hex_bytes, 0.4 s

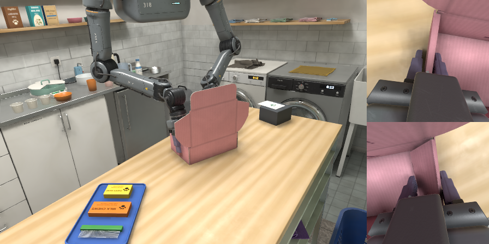R -24 518 921, 14 95 -27, -87 -1 -49, 48. L 165 532 1025, 30 83 -47, -88 4 -48, 24. Base. Camera 559, -2 40 92, 100 6 0

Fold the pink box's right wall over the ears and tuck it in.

7CA88C85D6FBA55791A2E800800800800800800BFB800800800
